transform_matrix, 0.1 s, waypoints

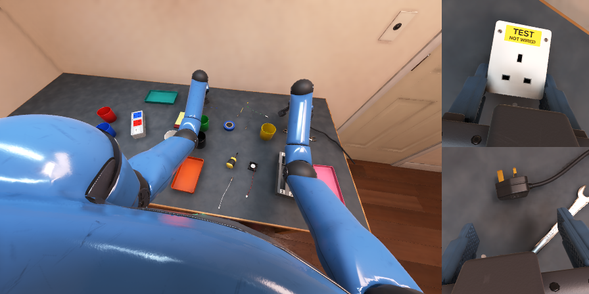R 743 -143 90, 39 -31 -87, -62 -79 0, 94. L 760 438 46, 47 35 -81, 61 -80 1, 60. Base. Camera 95 26 635, 50 20 -84, 38 -93 0
right matrix: 0.681 -0.617 0.394 0.743 -0.535 -0.787 -0.307 -0.143 0.499 -0.002 -0.867 0.090; gripper: 0.094
left matrix: 0.639 0.606 0.474 0.760 0.493 -0.795 0.354 0.438 0.591 0.008 -0.806 0.046; gripper: 0.060
base: 0.000 0.000 0.000

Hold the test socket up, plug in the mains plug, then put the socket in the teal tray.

right matrix: 0.681 -0.617 0.394 0.743 -0.535 -0.787 -0.306 -0.143 0.499 -0.002 -0.867 0.090
left matrix: 0.362 0.893 0.268 0.725 0.720 -0.450 0.528 0.353 0.592 0.002 -0.806 0.050; gripper: 0.044
base: 0.000 -0.001 0.000
